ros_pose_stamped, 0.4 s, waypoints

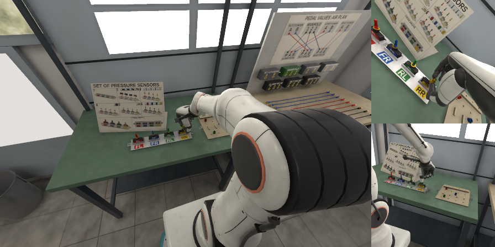R 549 -22 916, 0 0 -100, 98 18 0, 7, tips 24 47 154, 25 87 157, 9 62 105, -14 57 94, -30 56 84. Base. Camera 19 132 1492, 68 -21 -70, -30 -95 0
pose: {position: {x: 0.5492, y: -0.0217, z: 0.9163}, orientation: {x: 0.639, y: 0.769, z: -0.001, w: 0.002}}
gripper: {position: 0.0066}
thumb: {thumb_x: 0.0244, thumb_y: 0.0466, thumb_z: 0.1541}
index: {index_x: 0.0252, index_y: 0.0870, index_z: 0.1567}
middle: {middle_x: 0.0091, middle_y: 0.0620, middle_z: 0.1053}
ring: {ring_x: -0.0137, ring_y: 0.0570, ring_z: 0.0936}
little: {little_x: -0.0304, little_y: 0.0556, little_z: 0.0841}
base: {forward: 0.0000, left: 0.0000, turn_left: 0.000}

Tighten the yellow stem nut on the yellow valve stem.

pose: {position: {x: 0.5508, y: -0.0212, z: 0.9155}, orientation: {x: 0.487, y: 0.873, z: 0.003, w: -0.002}}
gripper: {position: 0.0063}
thumb: {thumb_x: 0.0243, thumb_y: 0.0467, thumb_z: 0.1541}
index: {index_x: 0.0251, index_y: 0.0867, index_z: 0.1566}
middle: {middle_x: 0.0091, middle_y: 0.0622, middle_z: 0.1056}
little: {little_x: -0.0300, little_y: 0.0557, little_z: 0.0835}
base: {forward: 0.0000, left: 0.0001, turn_left: 0.000}
